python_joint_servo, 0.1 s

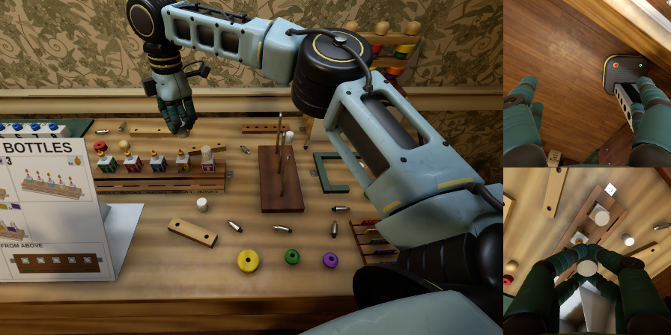R joints 104 17 -97 55 106 -95 -149, 587 -116 184, -3 5 -100, -99 -12 2, 0, tips 19 -5 131, 19 6 132, -19 6 130, -19 -6 130. L joints 31 115 -13 119 -61 96 -69, 329 405 241, 0 0 -100, 0 -100 0, 112, tips 19 66 131, 19 -66 131, -19 -66 131, -19 66 131. Torso joints 680. Base. Head -30 48. Camera 122 -38 519, 58 -34 -74, -51 -86 0
right.servo_j([1.816, 0.297, -1.692, 0.952, 1.843, -1.655, -2.609])
right.gripper.move(0.000)
right.move_thumb(0.019, -0.005, 0.131)
right.move_index(0.019, 0.006, 0.132)
right.move_middle(-0.019, 0.006, 0.130)
right.move_ring(-0.019, -0.006, 0.130)
left.servo_j([0.545, 2.015, -0.234, 2.080, -1.070, 1.675, -1.208])
left.gripper.move(0.112)
left.move_thumb(0.019, 0.066, 0.131)
left.move_index(0.019, -0.066, 0.131)
left.move_middle(-0.019, -0.066, 0.131)
left.move_ring(-0.019, 0.066, 0.131)
torso.move(0.680)
base.move(0.000, 0.000, 0.000)
head.move(-0.531, 0.830)

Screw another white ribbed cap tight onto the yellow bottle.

right.servo_j([1.741, 0.220, -1.694, 0.866, 1.796, -1.596, -2.786])
right.move_thumb(0.019, 0.001, 0.129)
right.move_index(0.019, -0.004, 0.127)
right.move_middle(-0.019, 0.001, 0.128)
right.move_ring(-0.019, 0.000, 0.127)
left.servo_j([0.548, 2.016, -0.235, 2.082, -1.067, 1.676, -1.206])
